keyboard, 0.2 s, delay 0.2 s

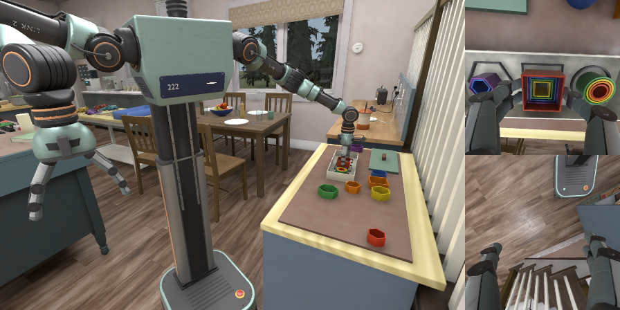R -298 225 385, 0 100 0, 83 0 56, 126, tips 0 -75 146, 12 74 147, -12 74 147. L 540 478 1082, 1 100 0, -51 0 -86, 55, tips 0 37 145, 12 -36 146, -12 -36 146. Base. Camera 534, -2 36 93, 100 5 0

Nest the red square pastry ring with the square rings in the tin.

L> f5 x15
